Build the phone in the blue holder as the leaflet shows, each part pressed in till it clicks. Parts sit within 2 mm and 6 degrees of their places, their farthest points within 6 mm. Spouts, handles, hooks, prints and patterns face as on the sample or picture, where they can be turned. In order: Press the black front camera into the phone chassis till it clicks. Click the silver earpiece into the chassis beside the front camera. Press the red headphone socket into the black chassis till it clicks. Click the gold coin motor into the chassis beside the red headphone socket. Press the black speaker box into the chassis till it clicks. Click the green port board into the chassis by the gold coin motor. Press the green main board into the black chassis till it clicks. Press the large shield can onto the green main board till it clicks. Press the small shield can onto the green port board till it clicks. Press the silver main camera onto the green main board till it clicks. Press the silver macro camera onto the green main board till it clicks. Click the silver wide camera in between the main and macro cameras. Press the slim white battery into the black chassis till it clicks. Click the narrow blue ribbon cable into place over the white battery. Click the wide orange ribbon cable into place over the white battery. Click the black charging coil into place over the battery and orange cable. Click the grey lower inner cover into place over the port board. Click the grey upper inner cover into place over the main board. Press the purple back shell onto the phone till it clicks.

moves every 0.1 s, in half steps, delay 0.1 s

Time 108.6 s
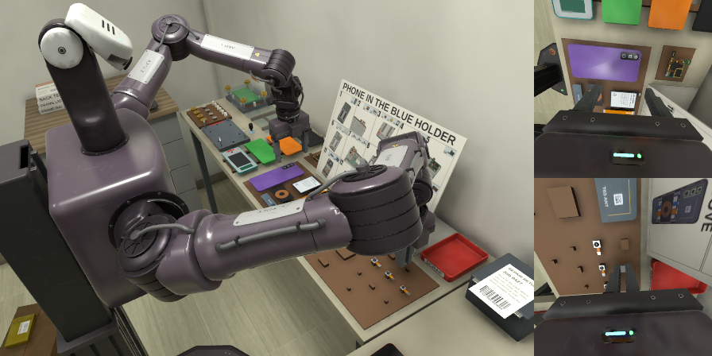C536 R557673402501600500589500545009e522578340 L502659499500600500589500546081e431565507

R421488549e500492528
R421490549e500494530
R421492549e500498536
R423494549e500500538
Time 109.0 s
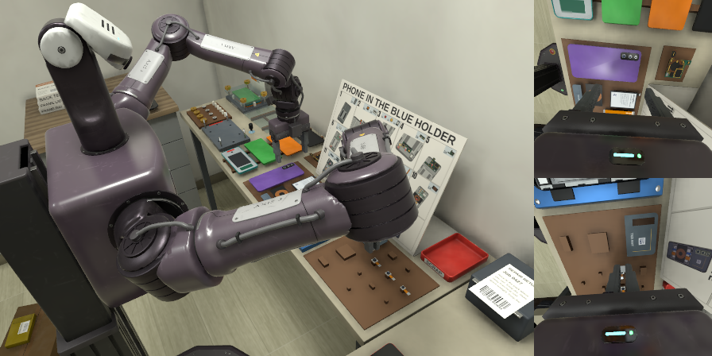C536 R538671414501600500589499545009e522575347 L501659499500600500589500546081e431565507

R421496547e499500542
R421498547e497500548
R421500549e497504552
R423504549e495506554
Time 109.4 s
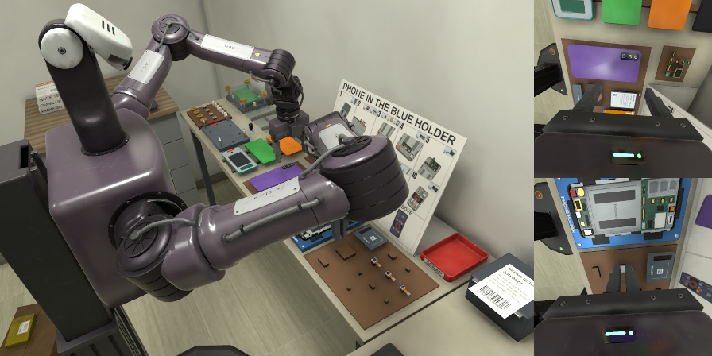C536 R523670423501600500589500545009e522575354 L501659499500600500589500546081e431565507

R423506547e493508554
R425506545e489510559
R438506536e489508551
R456504527
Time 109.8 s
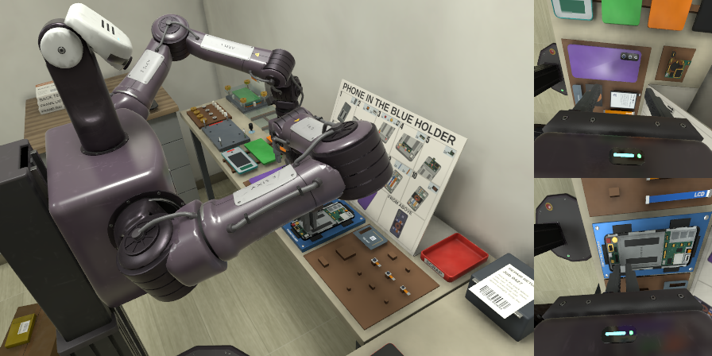C536 R506672434501600499589500545009e520576367 L501659499500600500589500546081e431565507

R475502514
R488502505502500502500
R496500500
hold
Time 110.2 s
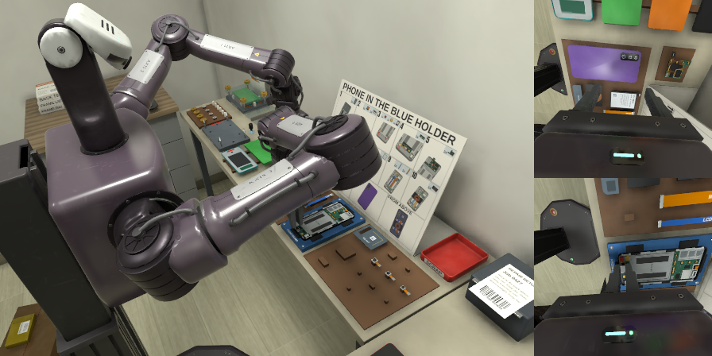C536 R500673439500600500589500545009e519577372 L501659500500600500589500546081e431565507

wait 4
R500500496
hold
R500498496
hold
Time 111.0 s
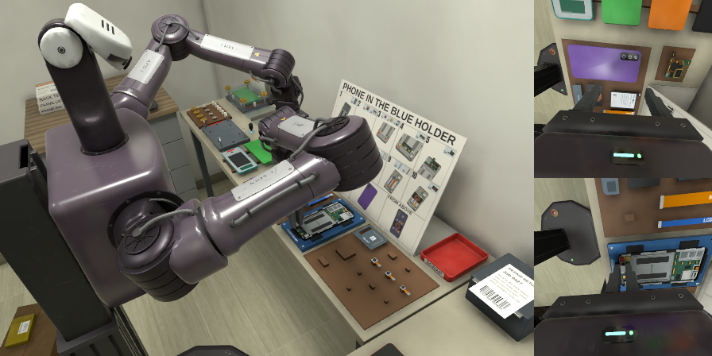C536 R500673438500600500589500545009e519578372 L501659499500600500589500546081e431565507

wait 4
R500504498
R500510500
R498512500
R498508498
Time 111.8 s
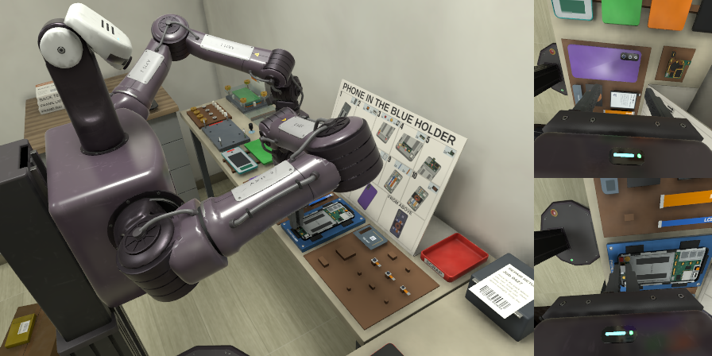C536 R500674439500600500589500545009e519578372 L501659499500600500589500546081e431565507

R498504496
R498502496500500498504
hold
hold
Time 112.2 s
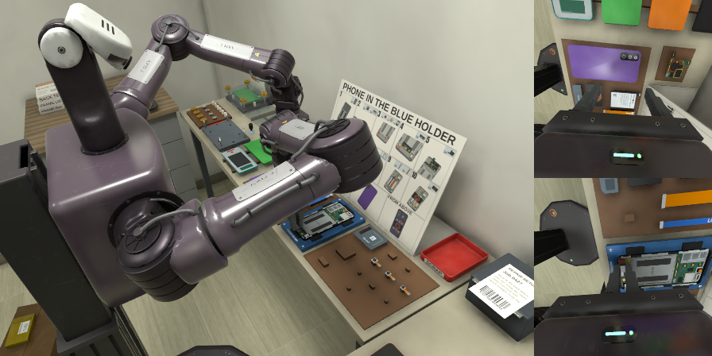C536 R500675439501600500589500545009e519579373 L501659499500600500589500546081e431565507

hold
hold
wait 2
R500498498
R502496498498500500500
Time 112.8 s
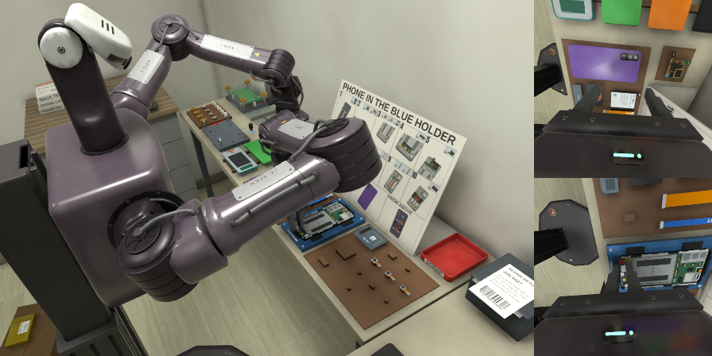C536 R500675439501600500589500545013e519579373 L501659499500600500589500546081e431565507

R512494495488500493500e478478535
R520494493477500487500e460464563
R514498495481500491500e467472548
R504504498e483486521
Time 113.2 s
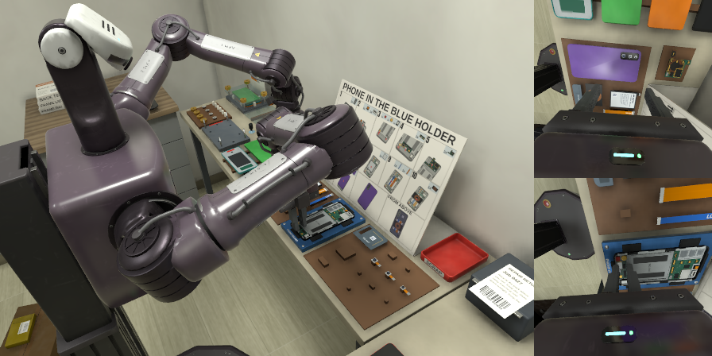C536 R503674438506599489589500546013e513573381 L501659499500600500589500546081e431565507

R502510496e492494508
R500514494e494498508
R500520494
R500526494
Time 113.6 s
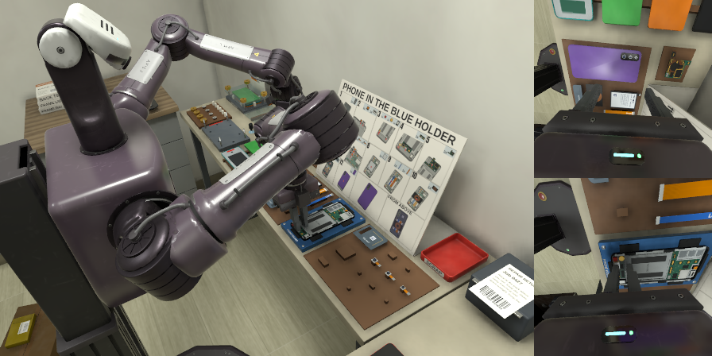C536 R503675438506599488589500546013e512571382 L501659499500600500589500546081e431565507

R502526494
hold
hold
hold
